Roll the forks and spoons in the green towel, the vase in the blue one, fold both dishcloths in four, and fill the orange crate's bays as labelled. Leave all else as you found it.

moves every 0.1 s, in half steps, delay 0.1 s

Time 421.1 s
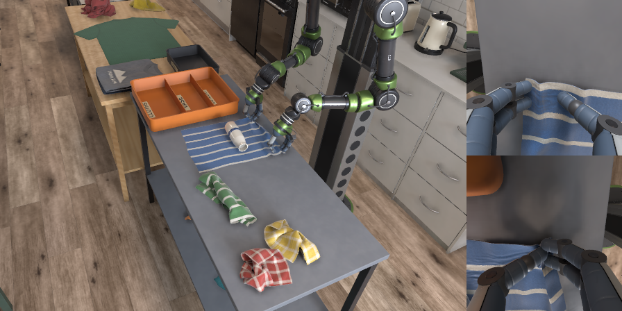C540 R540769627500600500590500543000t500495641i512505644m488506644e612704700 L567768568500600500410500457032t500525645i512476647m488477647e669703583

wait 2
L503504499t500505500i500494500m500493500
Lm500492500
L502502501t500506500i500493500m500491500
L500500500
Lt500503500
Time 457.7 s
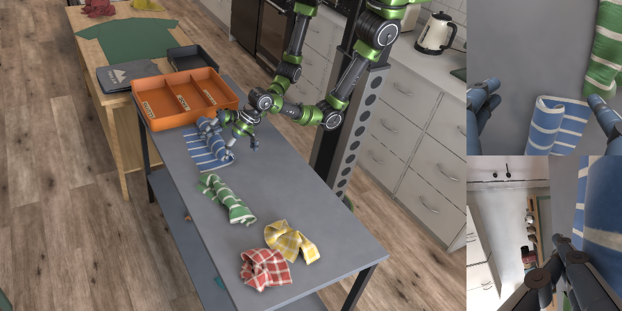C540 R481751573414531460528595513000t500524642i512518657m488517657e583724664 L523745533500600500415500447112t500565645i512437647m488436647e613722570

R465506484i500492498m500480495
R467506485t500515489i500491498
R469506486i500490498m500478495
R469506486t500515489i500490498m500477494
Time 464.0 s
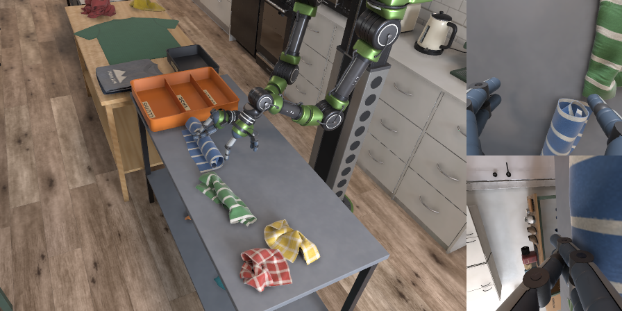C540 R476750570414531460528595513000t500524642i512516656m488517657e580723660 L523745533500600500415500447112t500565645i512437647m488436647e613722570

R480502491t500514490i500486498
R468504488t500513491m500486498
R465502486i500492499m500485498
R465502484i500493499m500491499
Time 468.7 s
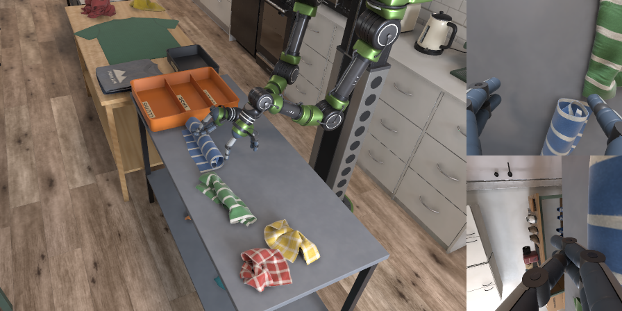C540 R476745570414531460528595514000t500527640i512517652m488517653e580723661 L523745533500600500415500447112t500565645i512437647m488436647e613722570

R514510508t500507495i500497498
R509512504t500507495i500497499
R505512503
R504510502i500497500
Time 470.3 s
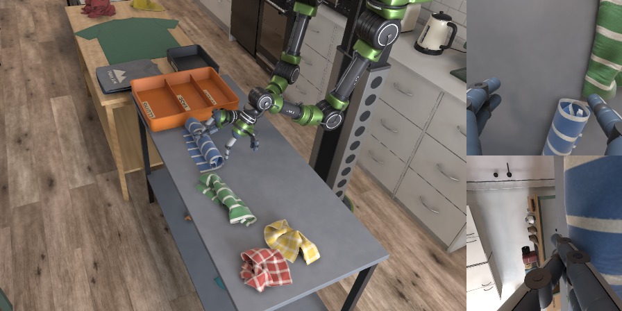C540 R477750571414530460527595513000t500525642i512518657m488518657e581723661 L523745533500600500415500447112t500565645i512437647m488436647e613722570

R467506485t500529473i500479496m500484497
R466506487t500530471i500483497m500482497
R466506487t500522481i500487498m500480496
R465504484t500515489i500489498m500475495
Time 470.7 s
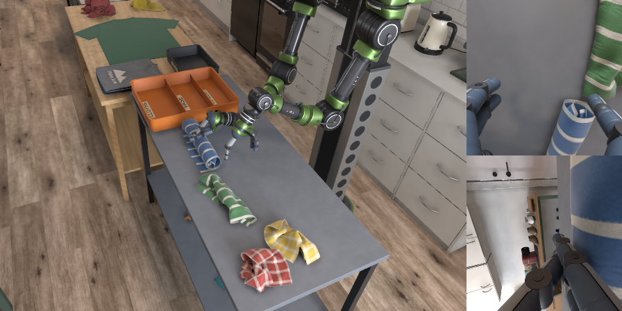C540 R471751568414531460528595513000t500526641i512520658m488520658e576721657 L523745533500600500415500447112t500565645i512437647m488436647e613722570

R471502487t500513491i500487497m500474494
Rt500513491i500486497m500474494
Ri500486497m500474494
Ri500489498m500478495
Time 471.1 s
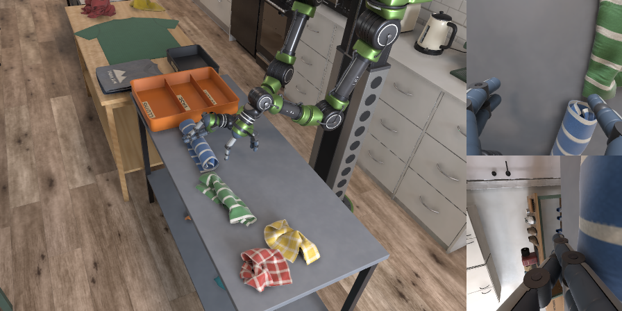C540 R466751566414531460528595513000t500523643i512519657m488516657e571719652 L523745533500600500415500447112t500565645i512437647m488436647e613722570

R501498503m500486497
Ri500490498m500490498
Rm500492498
R502502501m500491498
R495506497m500490498
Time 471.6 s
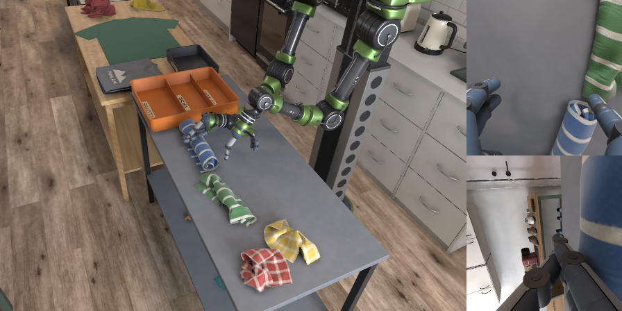C540 R466751566414531460528595513000t500523643i512519657m488516657e571719652 L523745533500600500415500447112t500565645i512437647m488436647e613722570

R482510492
R472512489m500490498
R469512486m500488497
R471512487m500487497
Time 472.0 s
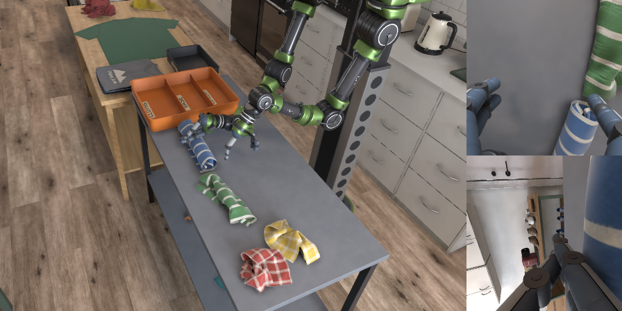C540 R463752564414531460528595513000t500523643i512519657m488516657e568717649 L523745533500600500415500447112t500565645i512437647m488436647e613722570

R475512488m500486496
R474512490
R474512490m500485496
R479512493
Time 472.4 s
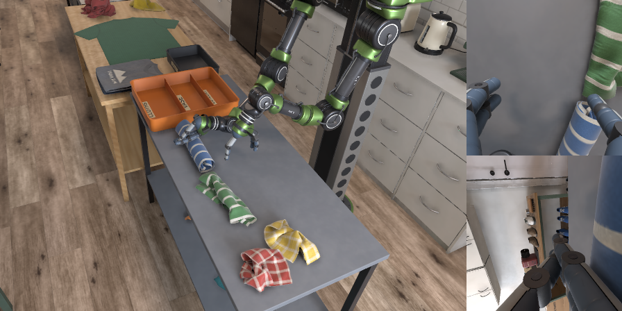C540 R457752561414531460528595513000t500523643i512519657m488513656e562712644 L523745534500600500415500447112t500565645i512437647m488436647e613722570

hold
Rm500485496
Rm500484496
hold
Rm500483495
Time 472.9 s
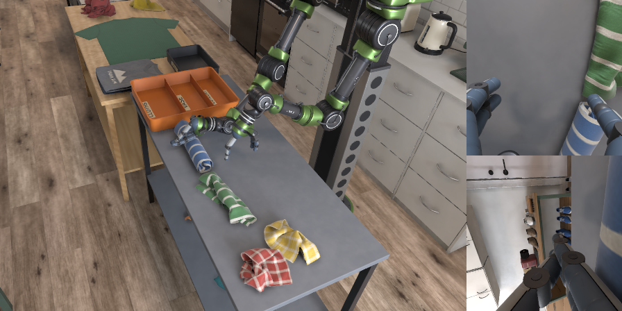C540 R454753560414532460529595514000t500522643i512519657m488514656e558709640 L523745533500600500415500447112t500565645i512437647m488436647e613722570

R506506505m500481495
R506502505m500480494
R506498505
R505494503m500479494
R505490503m500479494
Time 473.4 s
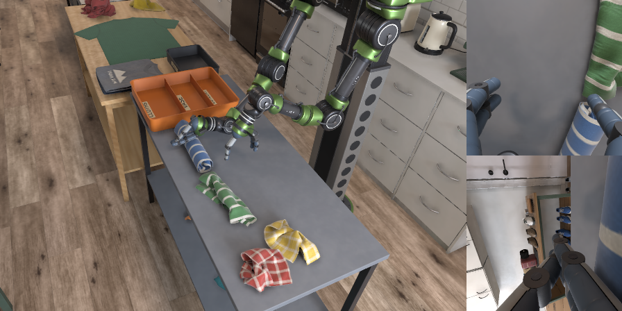C540 R455753560414532460529595514000t500522643i512519657m488513656e559709641 L523745533500600500415500447112t500565645i512437647m488436647e613722570

R505484503m500478493
R506480505m500477493
R506476505m500490498
R508472506m500495499
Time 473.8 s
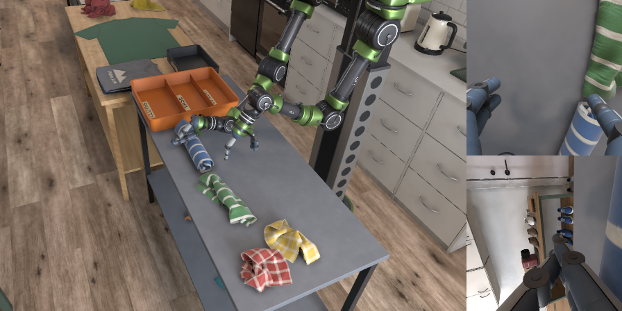C540 R455751560414531460528595514000t500522643i512519657m488513656e560711642 L523745533500600500415500447112t500565645i512437647m488436647e613722570

R509468504t500514490i500490498m500495499
R511466505i500490497m500495498
R511464505t500513491i500490496m500495498
R509472504m500497498
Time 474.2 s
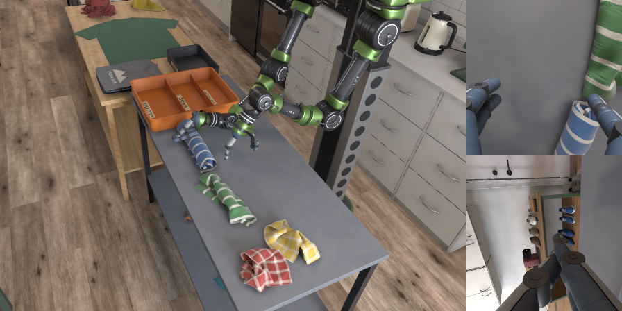C540 R456746561414531460528595513000t500523643i512519657m488516656e564714645 L523745533500600500415500447112t500565645i512437647m488436647e613722570

Rt500513490i500491495m500498497
R503494503t500511492i500496496m500497497
Ri500496497m500496497
R501498503t500509493i500496497
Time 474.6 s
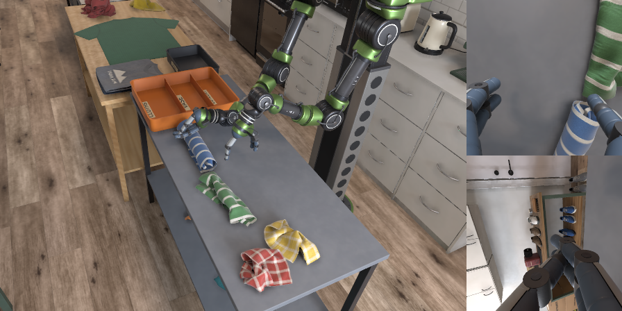C540 R457742561414531460528595514000t500526640i512517654m488516654e565715647 L523745533500600500415500447112t500565645i512437647m488436647e613722570

Rm500496498
R507490508501500494500t500508494i500496497m500497498 L504494502
R521478516505502485500m500497497 L507484503
R535466525509502476500t500507495 L509476504
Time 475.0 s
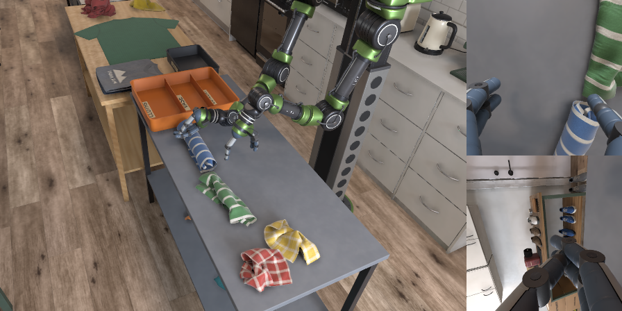C540 R457742562414532460529595514000t500527640i512516652m488516653e566715648 L523745533500600500415500447112t500565645i512437647m488436647e613722570

R542458528511502472500i500497498 L510470507
R544456529510500469500t500506496 L510470507
R543460526510500469500t500505496 L510472507
R544466524512500470500m500498499 L508476506t500492500i500507500m500507500
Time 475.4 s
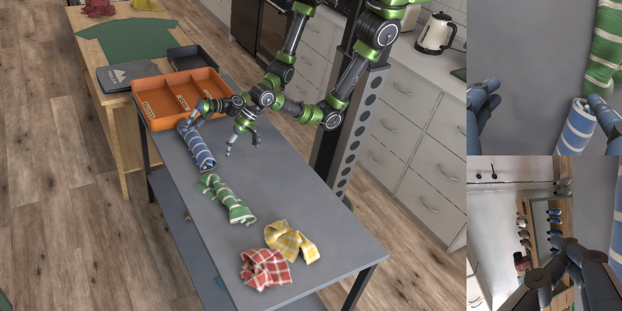C540 R464736566420547464544588518000t500528639i512516651m488516651e573720655 L524740534500600500415500447112t500565645i512437647m488436647e612722570

R545474523513500471500t500504497i500497499 L507480503t500488500i500511500m500511500
R546482524514500469500t500505497 L507482503t500488500i500511500m500511500
R546486524514500469500 L507484503t500488500i500511500m500511500
R547490526515500467500 L506486505t500488500i500511500m500511500
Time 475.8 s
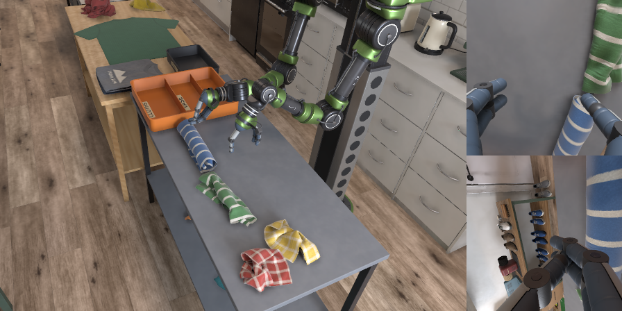C540 R471732571430564468559577523000t500528639i512516650m488516650e576722658 L525736535500600500415500447092t500555646i512446647m488446647e612721570

R546492525515500467500t500503497 L506486505t500490500i500510500m500511500
R546492525515498467500t500504497 L506486505t500492500i500506500m500505500
R546492524515498467500 L507486503t500498500i500502500
R546492525517500468500t500505496 L507486503t500492499i500506499m500506499
